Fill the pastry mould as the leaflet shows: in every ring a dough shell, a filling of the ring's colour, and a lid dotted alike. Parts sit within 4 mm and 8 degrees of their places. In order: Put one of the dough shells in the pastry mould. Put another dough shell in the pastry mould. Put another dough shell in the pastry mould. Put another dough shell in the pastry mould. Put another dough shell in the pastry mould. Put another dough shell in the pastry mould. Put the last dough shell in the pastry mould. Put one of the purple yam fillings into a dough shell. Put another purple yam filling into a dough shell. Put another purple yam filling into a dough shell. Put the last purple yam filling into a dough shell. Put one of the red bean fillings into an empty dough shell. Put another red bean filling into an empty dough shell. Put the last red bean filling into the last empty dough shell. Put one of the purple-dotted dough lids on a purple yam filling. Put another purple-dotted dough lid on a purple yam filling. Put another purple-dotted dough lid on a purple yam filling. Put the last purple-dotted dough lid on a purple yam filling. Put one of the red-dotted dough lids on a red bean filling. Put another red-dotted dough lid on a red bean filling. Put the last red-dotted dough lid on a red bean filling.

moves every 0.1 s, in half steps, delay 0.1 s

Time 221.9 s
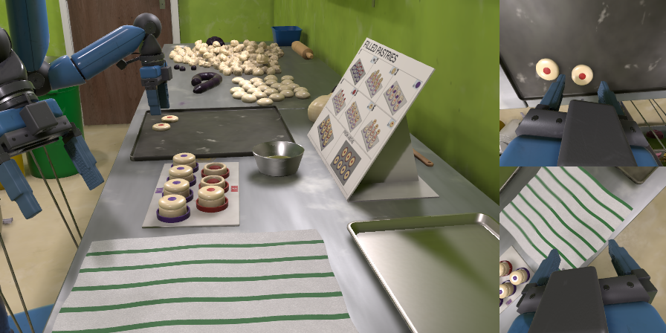C522 R434573409548582470447500415094e361567476 L432599612508600499482500402065e357567584

hold
hold
hold
hold
L502512500
L502524500
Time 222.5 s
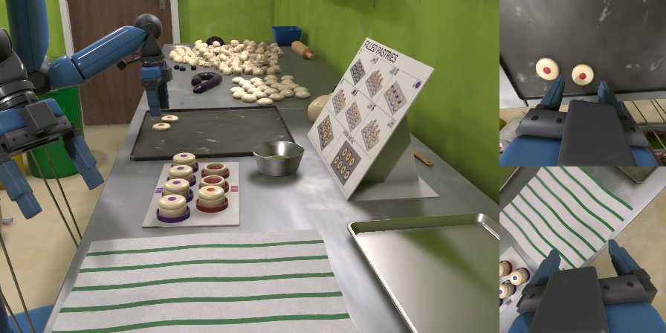C522 R434573409548582470447500415094e361567476 L432600612507600499482501402065e357567584

L500536500
L498544500
L500538500
L500524500
L500514500498500500500
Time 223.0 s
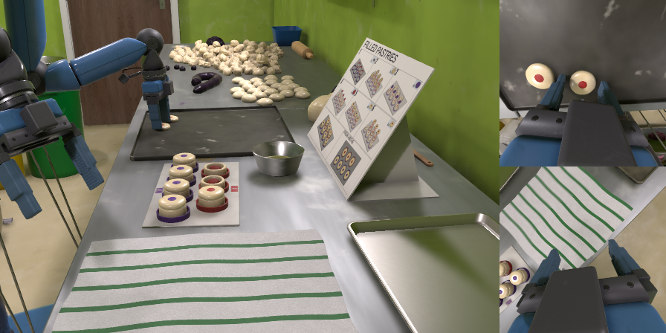C522 R434573409548582470447500415094e361567476 L432610612507600499482500402065e355567583

L500510500
hold
hold
hold
L500500500500500500483
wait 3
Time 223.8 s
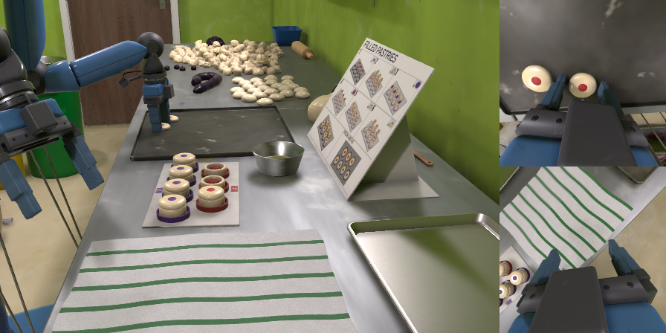C522 R434573409548582470447500415094e361567476 L432611612507600498482500402062e355567583

hold
hold
L500498500
L500496500
L500496500
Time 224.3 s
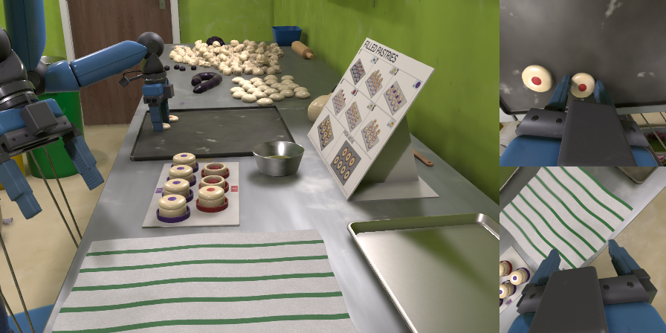C522 R434573409548582470447500415094e361567476 L432611612507600498482499402048e355567583

L500496500
L500494500
L500492500
hold
hold
